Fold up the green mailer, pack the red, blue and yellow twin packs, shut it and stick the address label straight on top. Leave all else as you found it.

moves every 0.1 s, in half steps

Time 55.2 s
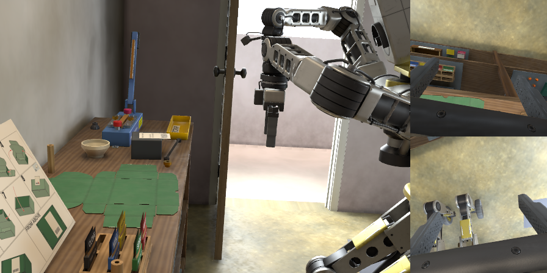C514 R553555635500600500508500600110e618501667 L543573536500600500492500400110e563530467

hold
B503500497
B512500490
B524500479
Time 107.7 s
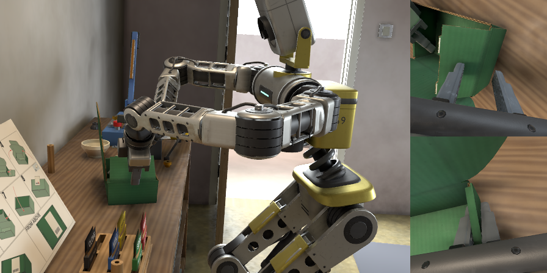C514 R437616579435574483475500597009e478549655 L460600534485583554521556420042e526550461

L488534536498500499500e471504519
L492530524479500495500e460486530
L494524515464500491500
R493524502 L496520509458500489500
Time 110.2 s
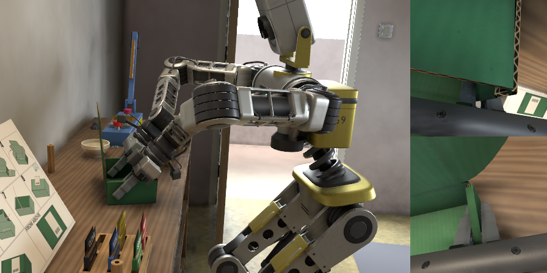C514 R437616579435574483476500597009e478549655 L449613533433572483525501403008e507542481

L497532500
L497544500501500498509
L500546500
L498546499500500500500
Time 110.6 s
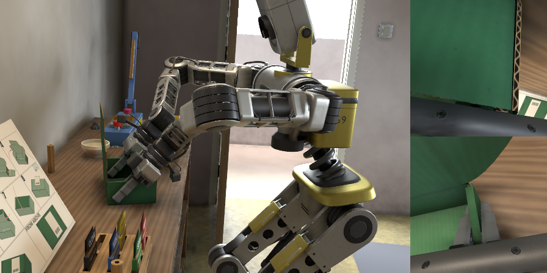C514 R437616579435574483476501597009e478549655 L449616533434573483525501403009e507543482

hold
hold
hold
R494516501501500506521 L494524498498500503521
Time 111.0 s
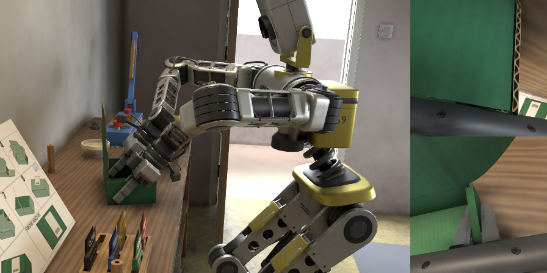C514 R437616579435574483476501597009e478549655 L449616533435574483526501403009e507543482

R496508499 L491510498e496498505
L490506497
R496508499
L494508498498500506500
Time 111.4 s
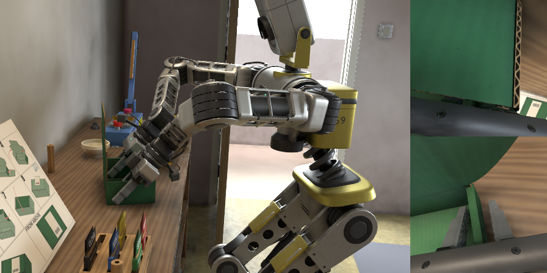C514 R436615579434574484476500597030e478549655 L448616533435574483525500403030e506542482

hold
L496510499
hold
R500506500 L498504499
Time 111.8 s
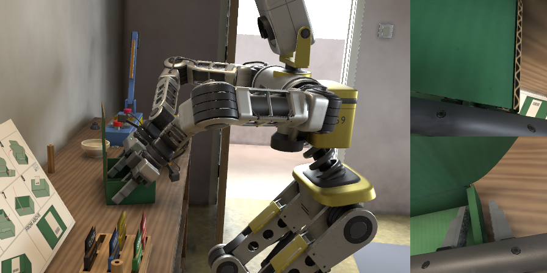C514 R436615579434573484476500597030e478549655 L448615533434573483525500403030e506542482

R510480503 L510476503
R524448505497500500500 L524440508
R538418513494508498500 L533416509
R547416524492520491500 L531420508
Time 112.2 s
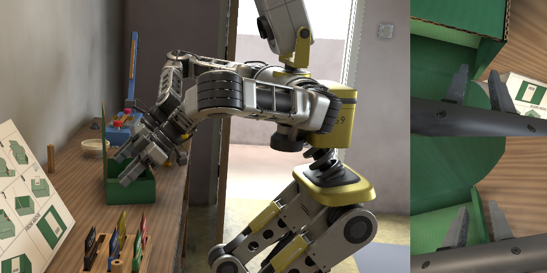C514 R441605581434573484478502598030e479544659 L453605534433572483525500403030e509536480

R546440536483536483500 L519452504
R545468543476550475500
R544484548474558471500
R546488549475560469500e516492529
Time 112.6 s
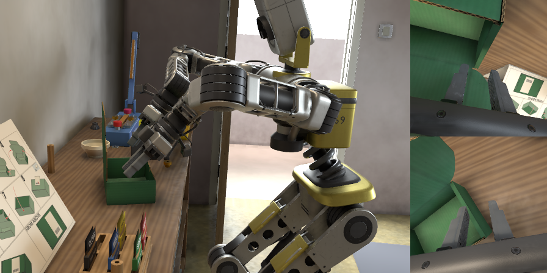C514 R452595591445583494519520596030e483540665 L455598534433572482525500403030e510532479

R546488549474560468500
R546488546473560470500
R544488545474560471500
R545488543474560471500
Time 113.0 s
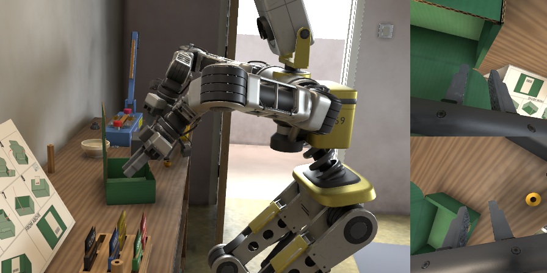C514 R461593600461592497559528576030e487540673 L455598535433572482525500403030e510533479

R545486543473560470500
R545486543473560470500
R544486542474560471500
R545486540474560471500
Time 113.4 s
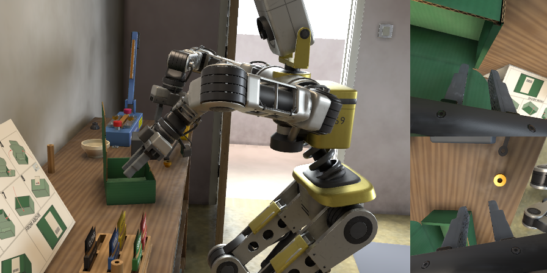C514 R472589610482598490593521530030e496542685 L455598534433572483525500403030e510533479

R545486540473560470500e563506556
R543484539474558471500
R535486533478550476500
R527490525481538481500
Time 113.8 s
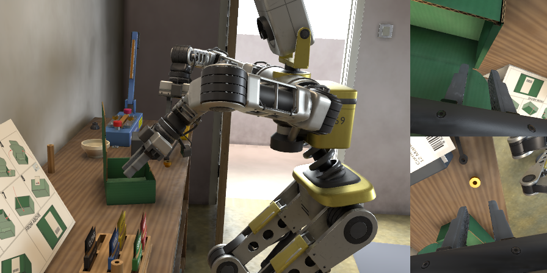C514 R480586618494597476599503488030e510544696 L455598535433572483525500403030e510533479

R515494513491522488500
hold
hold
hold
hold
